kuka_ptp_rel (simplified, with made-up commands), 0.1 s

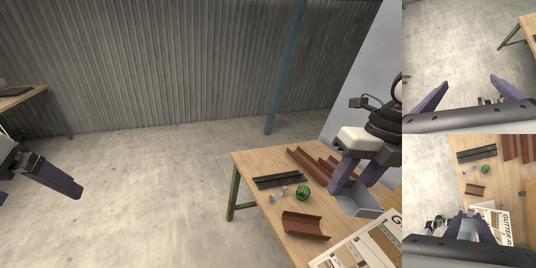R joints 79 77 -60 113 95 -109 52, 378 -386 326, 1 -1 -100, -26 -97 0, 40. L joints 144 69 -117 131 -78 86 -122, 387 280 393, 34 0 -94, 0 -100 0, 128. Torso joints 389. Base. Camera 157 -10 659, 84 -9 -54, -11 -99 0

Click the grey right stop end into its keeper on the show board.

R: GRIP(0.0)
SET_base({forward -15.2, left 0.0, turn_left 0.00})
